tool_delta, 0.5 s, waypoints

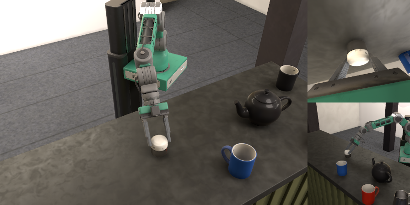R 10 860 827, 18 73 -66, 96 0 26, 66. Camera 1899, -1 63 78, 100 1 0

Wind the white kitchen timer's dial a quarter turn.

R509499508529502533490
